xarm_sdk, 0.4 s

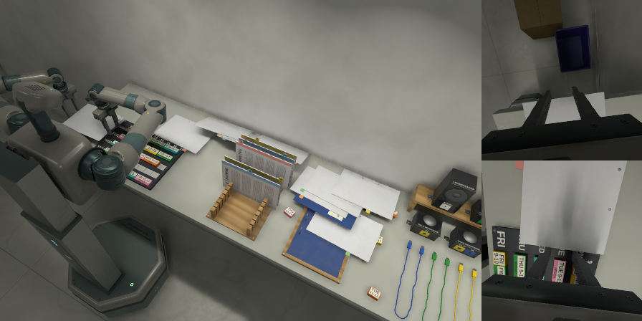R 453 215 63, 1 -2 -100, 100 0 1, 54. L 451 535 45, 0 1 -100, 100 0 0, 54. Base. Camera -354 -1024 1387, 56 29 -77, 48 -88 2
right.set_servo_cartesian([452.8, 214.8, 63.4, 179.7, 1.0, 90.1])
right.set_gripper_position(358)
left.set_servo_cartesian([451.4, 534.8, 45.0, 179.9, -0.6, 90.2])
left.set_gripper_position(358)
base.move(0.0, 0.0, 0.0)

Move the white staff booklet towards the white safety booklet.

right.set_servo_cartesian([498.2, 174.8, 62.9, 180.2, -1.6, 89.6])
left.set_servo_cartesian([499.1, 477.8, 48.1, 180.4, 0.5, 89.7])
